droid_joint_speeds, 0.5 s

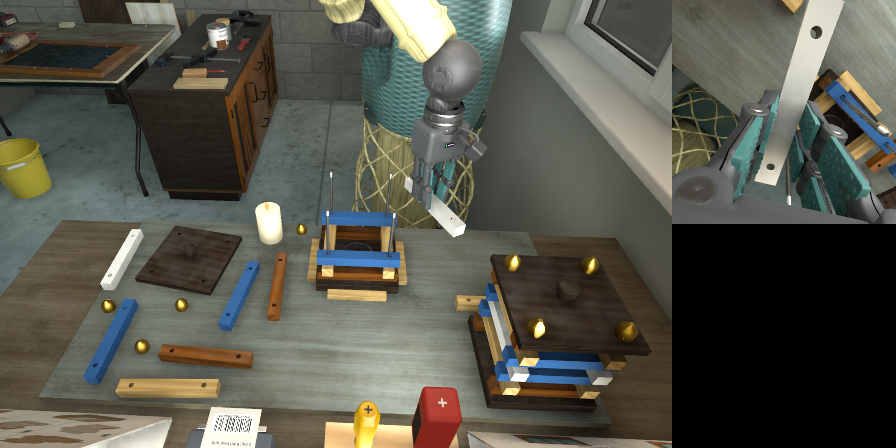R joints 142 17 37 116 -48 -49 28, 628 -42 1041, 1 1 -100, 51 -86 0, 21. Torso joints 642. Base. Camera 1260 -151 1514, -74 -8 -67, -11 99 0

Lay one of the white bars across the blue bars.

[0.23, 0.05, -0.17, 0.07, 0.19, 0.00, 0.42, 1.00, 0.000, 0.000, 0.000, 0.000]
